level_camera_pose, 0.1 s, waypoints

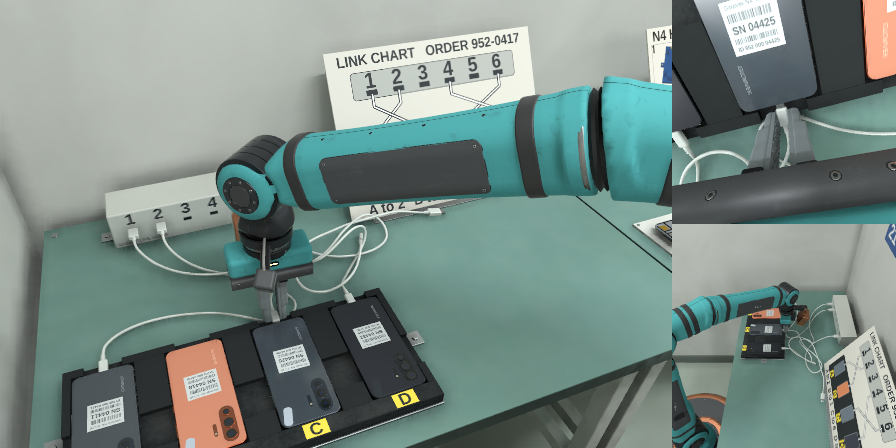R -89 585 542, 1 100 -4, -95 -1 -31, 11. Camera 1433, 0 62 79, 100 0 0
R478646386501600496405499469011

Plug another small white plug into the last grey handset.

R478646385501600495406500466000
